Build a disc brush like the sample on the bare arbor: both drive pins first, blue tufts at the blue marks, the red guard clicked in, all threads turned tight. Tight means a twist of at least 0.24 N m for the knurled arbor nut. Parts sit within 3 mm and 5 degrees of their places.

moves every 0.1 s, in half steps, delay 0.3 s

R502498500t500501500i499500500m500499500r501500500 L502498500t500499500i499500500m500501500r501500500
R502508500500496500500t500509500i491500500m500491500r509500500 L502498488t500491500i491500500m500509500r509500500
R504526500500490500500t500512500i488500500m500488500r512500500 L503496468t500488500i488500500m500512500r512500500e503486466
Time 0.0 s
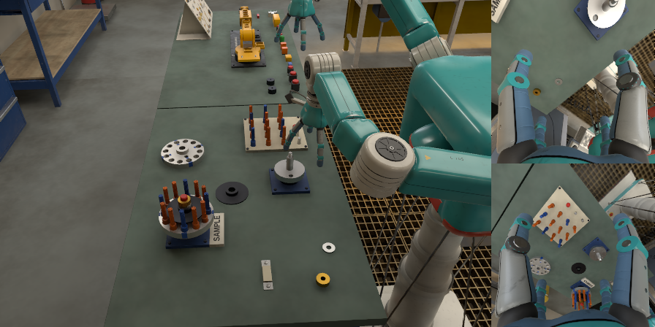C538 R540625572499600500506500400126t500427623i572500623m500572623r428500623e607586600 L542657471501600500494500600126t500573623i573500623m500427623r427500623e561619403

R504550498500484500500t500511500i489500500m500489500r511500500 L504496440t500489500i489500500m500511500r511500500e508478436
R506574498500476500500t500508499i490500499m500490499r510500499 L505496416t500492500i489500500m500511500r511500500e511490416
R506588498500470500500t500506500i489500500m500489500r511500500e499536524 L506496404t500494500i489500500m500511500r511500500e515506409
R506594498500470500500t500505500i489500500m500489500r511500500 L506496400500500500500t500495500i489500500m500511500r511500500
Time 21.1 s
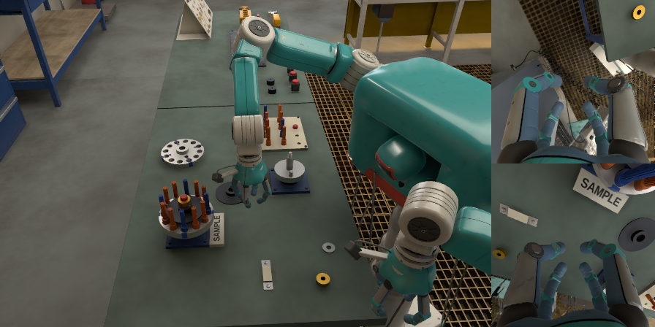C538 R498685456502600500530499595044t500470623i528500623m500528623r472500624e503606526 L562657355500600500453500588045t500529623i529500623m500471623r471500623e627620327

R451514586e510506564
R449514584500498502500e510512560
R449514586e512512558
R451514586
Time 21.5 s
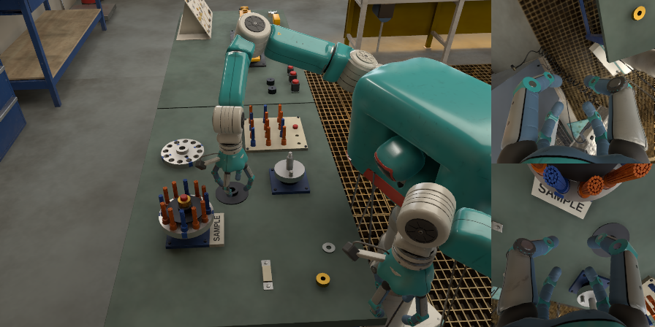C538 R488689472502600500530499595055t500465623i534500623m500534623r465500624e503608537 L562657355500600500453500588045t500529623i529500623m500471623r471500623e626619327

R451514584 L502498500
R449516584
R449514586
R451514586
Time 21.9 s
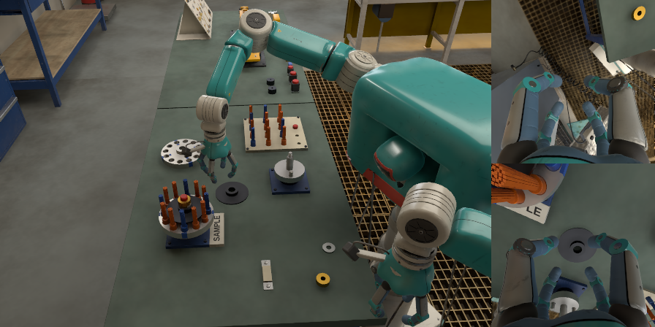C538 R476693491501600500529500596056t500465623i535500623m500534623r465500624e506610550 L562657355500600500453500588045t500529623i529500623m500471623r471500623e626619327

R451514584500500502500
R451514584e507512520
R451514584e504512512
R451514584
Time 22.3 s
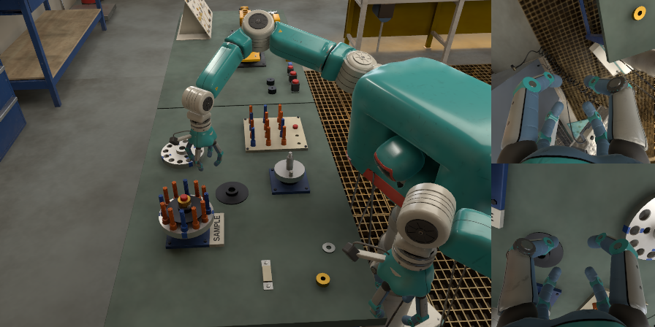C538 R464697510501600500529500596056t500465623i535500623m500534623r465500624e508614559 L562657355500600500453500588045t500529623i529500623m500471623r471500623e626619327

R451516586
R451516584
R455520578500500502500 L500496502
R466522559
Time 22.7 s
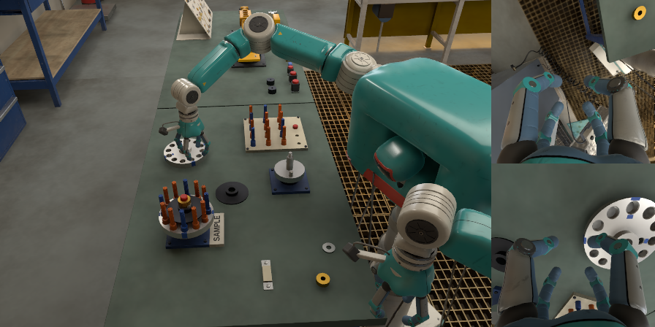C538 R452701528500600500529500596056t500465623i535500623m500534623r465500624e509618563 L562657355500600500453500588045t500529623i529500623m500471623r471500623e626620327

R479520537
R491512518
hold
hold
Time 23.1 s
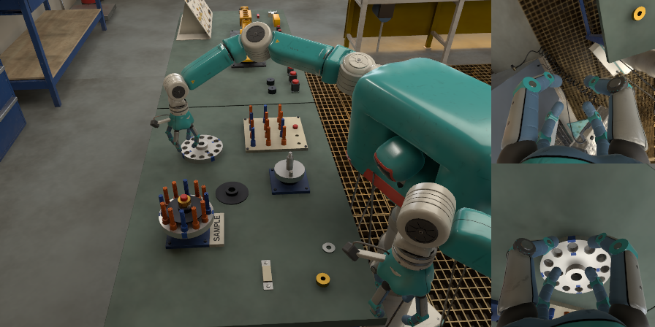C538 R442706545500600499529501596056t500465623i535500623m500534623r465500624e507626562 L562657355500600500453500588045t500529623i529500623m500471623r471500623e626620327

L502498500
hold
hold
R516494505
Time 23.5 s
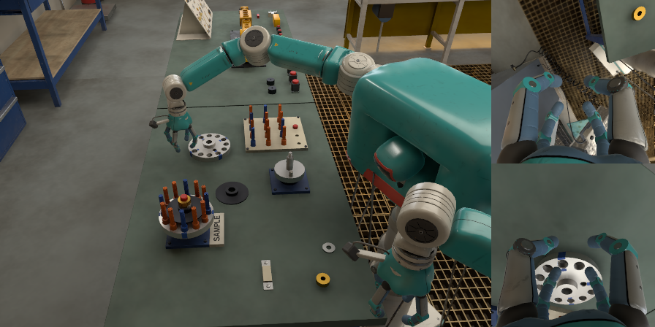C538 R441707546500600500529501596056t500465623i535500623m500534623r465500624e507626562 L562657355500600500453500588045t500529623i529500623m500471623r471500623e626620327

R532492511
R551490520500498500500
R567488527
R573490529
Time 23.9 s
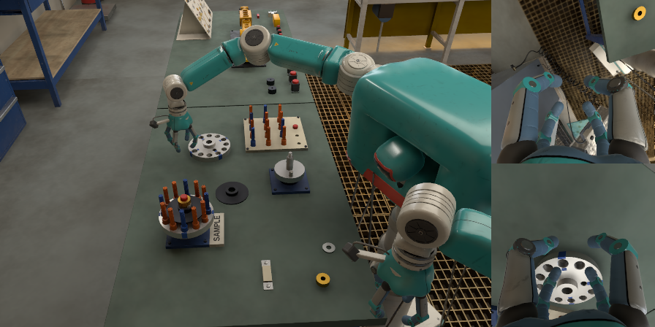C538 R442707547499600500529500596056t500465623i535500623m500534623r465500624e508626563 L562657355500600500453500588045t500529623i529500623m500471623r471500623e626620327

R571494527
R553504518
R534510511
R516508507500498500500
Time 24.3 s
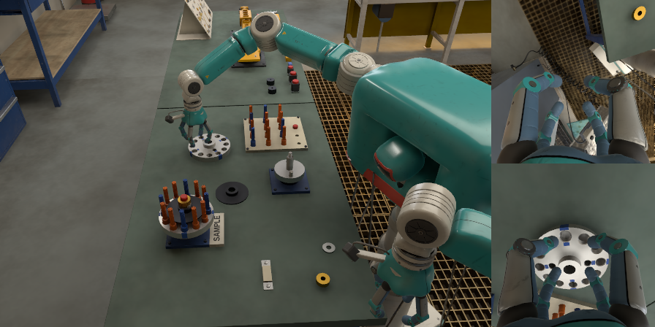C538 R455706552499600500528500596056t500465623i535500623m500534623r465500624e517619575 L562657355500600500453500588045t500529623i529500623m500471623r471500623e626620327

hold
hold
hold
R500508500498500498500
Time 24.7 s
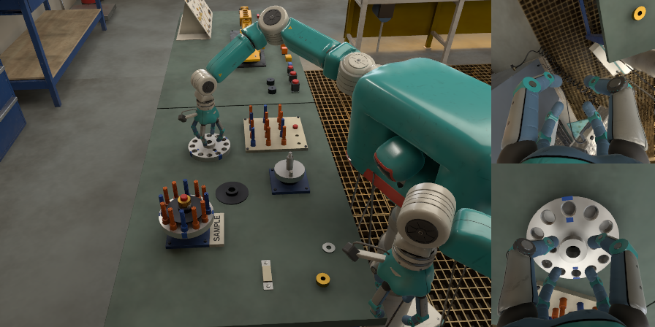C538 R463707555499600500527500596056t500465623i535500623m500534623r465500624e522618580 L562657355500600500453500588045t500529623i529500623m500471623r471500623e626620327

R500518500
R500520500e488504490
R500518502
R500508500
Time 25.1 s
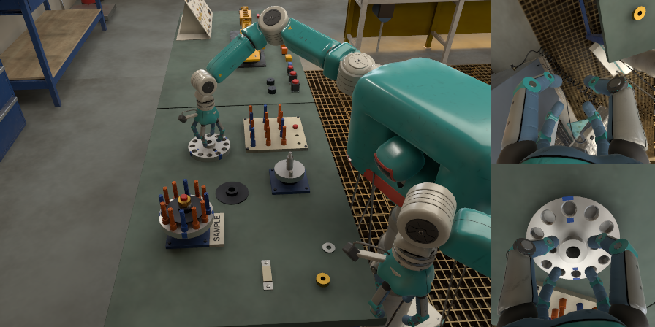C538 R463709555500600499527501596056t500465623i535500623m500534623r465500624e521619579 L562657355500600500453500588045t500529623i529500623m500471623r471500623e626620327

hold
R502498500
Rt500505500i496500500m500495500r505500500
Rt500512500i488500500m500487500r513500500
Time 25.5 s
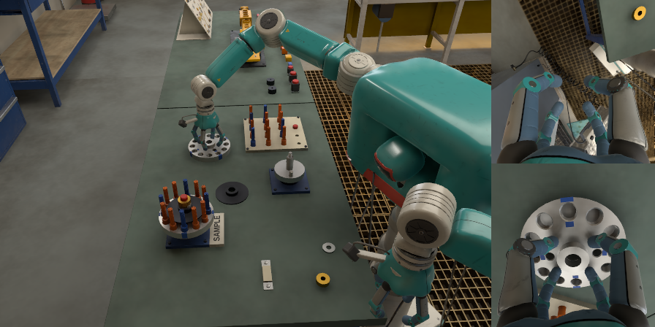C538 R463712555500600499527501596056t500465623i535500623m500534623r465500624e520619578 L562657355500600500453500588045t500529623i529500623m500471623r471500623e626620327

Rt500512500
Rt500504499i495500499m500494498r506500498
Rt500512494i483500493m500481491r519500491
Rt500523487i469500482m500466480r533500480
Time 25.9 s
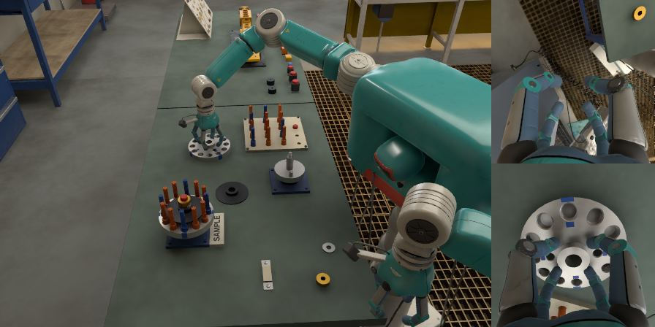C538 R463712555500600499527501596047t500470623i531500623m500530624r469500624e520619578 L562657355500600500453500588045t500529623i529500623m500471623r471500623e626620327

R500494500t500529483i462500474m500460473r539500473
R500478500m500460472
R500458500
R500428500
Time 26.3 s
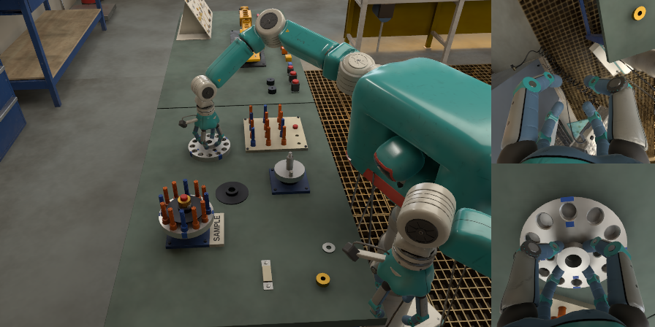C538 R463713555500600499527501596038t500475622i526500622m500526623r475500622e520619578 L562657355500600500453500588045t500529623i529500623m500471623r471500623e626620327

R502408500
R502396500
R502400500
R500422500
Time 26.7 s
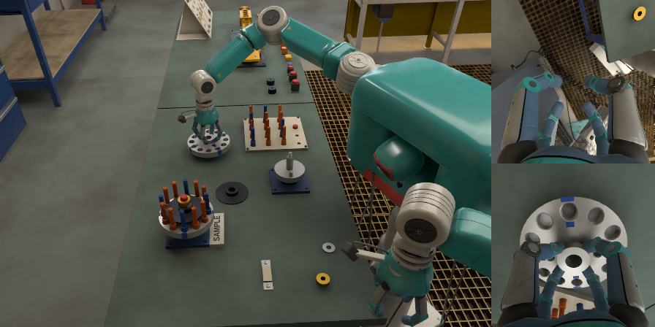C538 R463703555500600499527501596037t500475622i526500622m500526623r475500622e524615581 L562657355500600500453500588045t500529623i529500623m500471623r471500623e626620327

R502446498
R502468498
hold
hold
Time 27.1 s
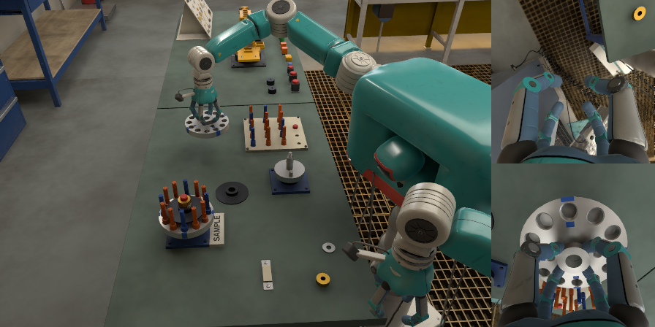C538 R463685555500600499527501596037t500475622i526500622m500526623r475500622e528612583 L562657355500600500453500588045t500529623i529500623m500471623r471500623e626620327

hold
B498500496
R502492500 B490500483
B481500465
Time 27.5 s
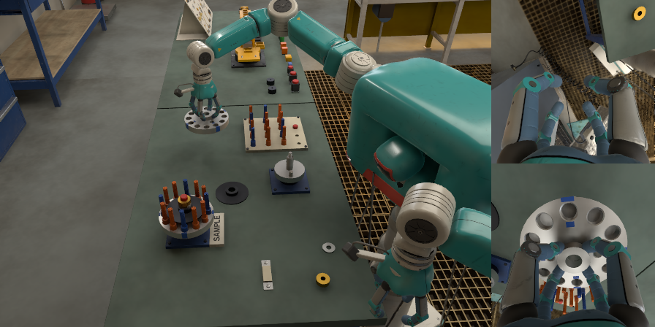C538 R463684555500600499527501596037t500475622i526500622m500526623r475500622e528612583 L562657355500600500453500588045t500529623i529500623m500471623r471500623e626620327

R512490510500502502500 L510494506 B474500452
L506494504 B468499441
L498498500 B466498433
R502492500 B468496432
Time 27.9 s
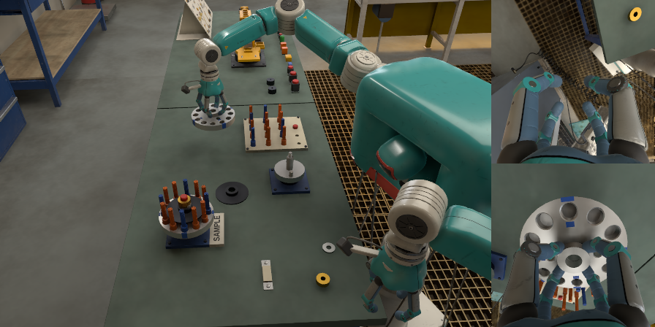C538 R475684567500600499533501594037t500475622i526500622m500526623r475500622e545612593 L560657361500600500458500591045t500529623i529500623m500471623r471500623e622620329

B473495434
B480494440
B489493455
R496494498
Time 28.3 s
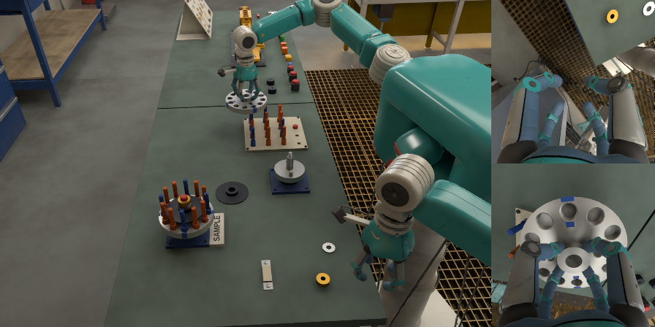C538 R503684590499600499546501589037t500475622i526500622m500526623r475500622e576612606 L559656374500600500471500596045t500529623i529500623m500471623r471500623e616620335

L498500496
R496492492 L504500494
hold
hold
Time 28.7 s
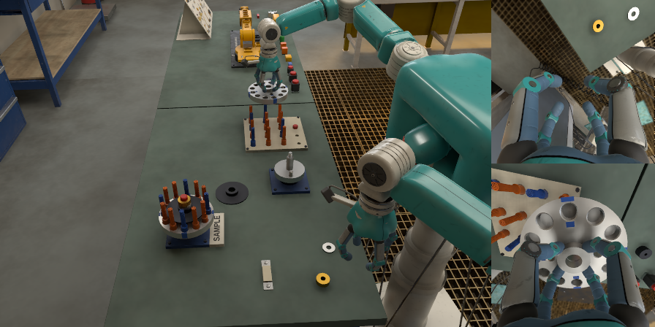C538 R518684603499600499554501584037t500475622i526500622m500526623r475500622e588612611 L554656383500600500480500598045t500529623i529500623m500471623r471500623e608620337

hold
hold
hold
R504490500
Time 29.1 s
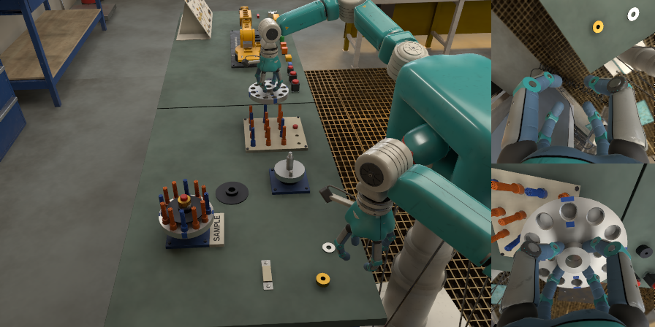C538 R518684602499600499554501584037t500475622i526500622m500526623r475500622e588612611 L554657382500600500480500598045t500529623i529500623m500471623r471500623e607620337

B500500500
R503490486
R505488466500502500500
R512484440500506500500
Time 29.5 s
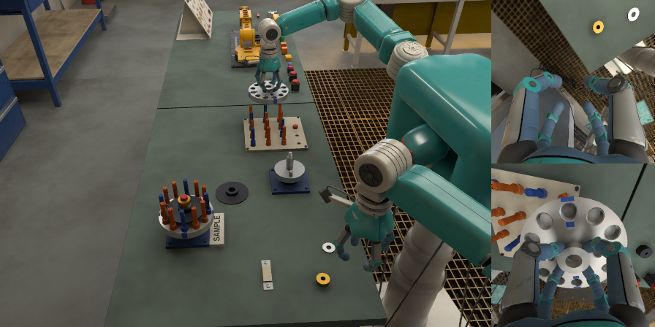C538 R518684602499600499554501584037t500475622i526500622m500526623r475500622e588612611 L554657382500600500480500598045t500529623i529500623m500471623r471500623e607620337

R515482421500508500500
R514482406500508500500t500527484i462501474r538501474
R514482402500508502500
R516482403500508502500
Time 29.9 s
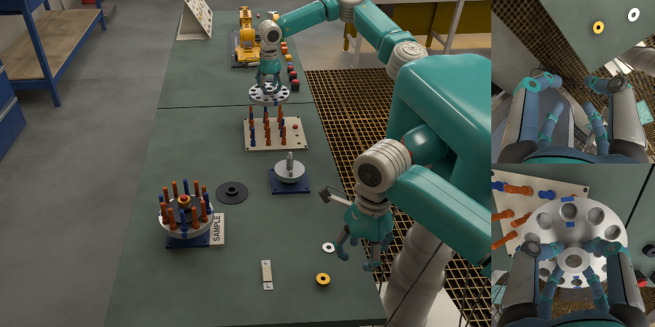C538 R519683593500600499557501582037t500475622i526500622m500526623r475500622e587611610 L554657382500600500480500598045t500529623i529500623m500471623r471500623e607620337

R516482403500508500500
R516482403500508500500e463488477
R514482402500508500500e459486472
R516482403500508500500e455490468
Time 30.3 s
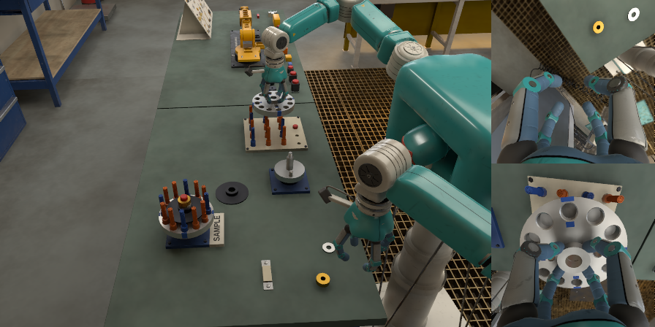C538 R522681571499600499562501579037t500475622i526500622m500526623r475500622e582610608 L554657382500600500480500598045t500529623i529500623m500471623r471500623e607620337

R516484403500508500500i462501474r538501474e453492464
R516482403498508500500i462501474r538501474e450490456
R516480403498508500500i462501474r538501474e450488452
R516482403500508500500i462501474r538501474e448488446
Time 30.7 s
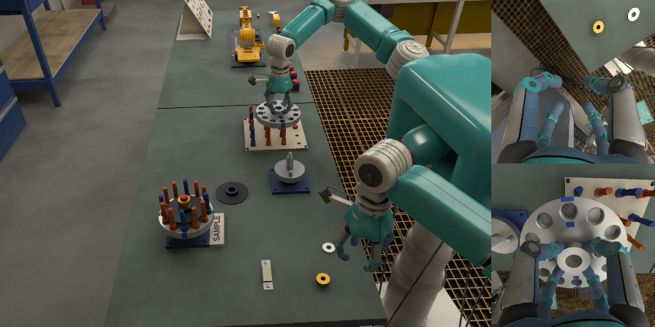C538 R525679552499600500566501575037t500475622i526500622m500526623r475500622e575608603 L554657382500600500480500598045t500529623i529500623m500471623r471500623e607620337

R516484403500508500500i462501474r537501474e448488440
R516490405500508500500i462501474r537501474e450490436
R516498407500506502500i462501474m501460472r537501475e453494432
R513510430498504502500i462501474m501460472r537501475e464502445
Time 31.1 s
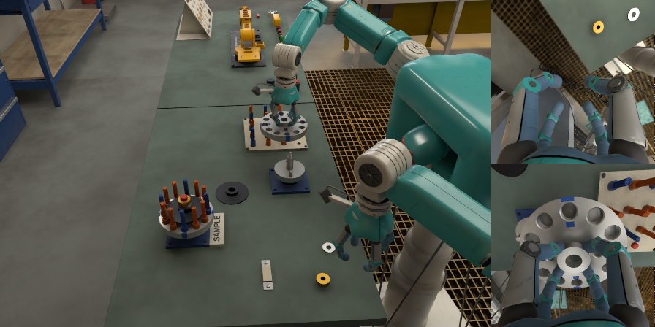C538 R528677528500600500571500570037t500475622i526500622m500526623r475500622e561606589 L554657382500600500480500598045t500529623i529500623m500471623r471500623e607620337

R508518460498504500500i462501474m501460472r537501475e477508467
R505516484i462501474r538501474e487508481
Ri462501474r538501474
Ri462501474m501460472r537501475
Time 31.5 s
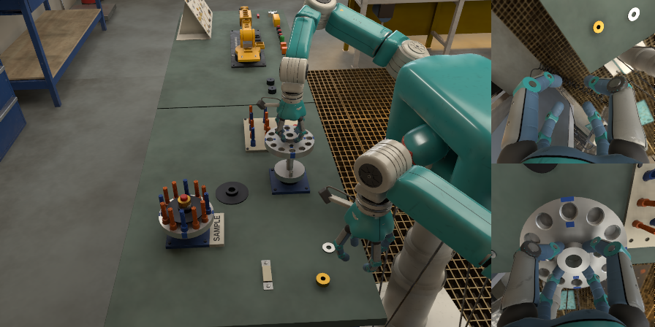C538 R531679510499600500574501567037t500475622i526500622m500526623r475500622e553606577 L554657382500600500480500598045t500529623i529500623m500471623r471500623e607620337

Ri462501474m501460472r537501475
Ri462501474m501460472r537502475
Ri462501474m501460472r537502475
R504492500i462502474m501460472r537502475
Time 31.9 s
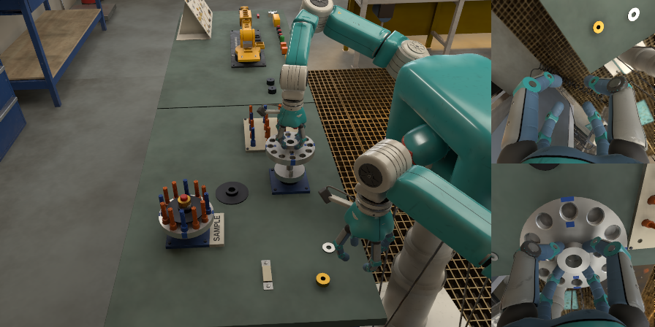C538 R531681509500600499575501567037t500475622i526500622m500526623r475500622e552606576 L554657382500600500480500598045t500529623i529500623m500471623r471500623e607620337

R504496498500498500500i462502474m501460472r537502475
R504500498502498498500i462502474m501460472r537502475
R504502498i462502474m501460472r537502475
R504504500500500500500i462502474m501460472r537502475
